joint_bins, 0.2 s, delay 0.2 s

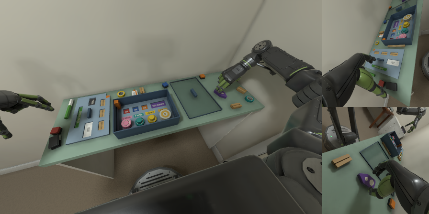R joints 83 70 -83 57 125 -97 -120, 448 -488 848, 20 5 -98, -26 97 -1, 45, tips 15 17 124, 24 77 126, 6 76 125, -10 40 66, -21 39 59. L joints 28 72 4 116 98 -91 -12, 381 339 966, 0 0 -100, -72 70 0, 96, tips 15 12 123, 24 -105 124, 6 -106 125, -10 -40 66, -21 -39 60. Torso joints 303. Base. Head -15 52. Camera 94 -21 1265, 60 -16 -79, -27 -96 0

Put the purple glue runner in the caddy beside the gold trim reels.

122 128 128 128 129 133 125 118 128 128 128 128 128 128 128 128 128 128 128 128 128 128 128 128 128 128 128 128 128 128 255 128 128 128 128 128 128 128 128 128 128 128 128 128 128 128 128 128 128 128 128 128
